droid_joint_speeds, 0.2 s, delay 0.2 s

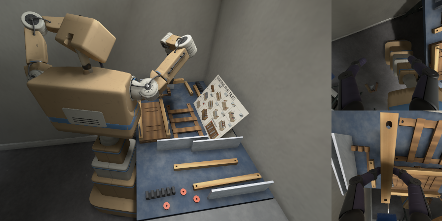R joints 130 36 -129 91 -76 29 -60, 426 -351 209, 0 0 -100, -95 -31 0, 19, tips 0 -18 146, 0 17 146. L joints 141 19 -121 99 -72 44 -106, 384 202 292, 0 0 -100, 0 -100 0, 100, tips 0 59 146, 0 -58 147. Torso joints 483. Base. Camera -566 -426 821, 73 8 -68, 12 -99 2

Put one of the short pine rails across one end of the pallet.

[-0.10, -0.33, 0.52, 0.56, 0.03, -0.05, 1.11, 0.97, 0.000, 0.000, 0.000, 0.000, 0.000, 0.000, 0.00, 0.00, 0.00, 0.00, 0.00, 0.00, 0.00, 0.21, 0.000, 0.000, 0.000, 0.000, 0.000, 0.000, 0.000, 0.000, 0.000, 0.00]
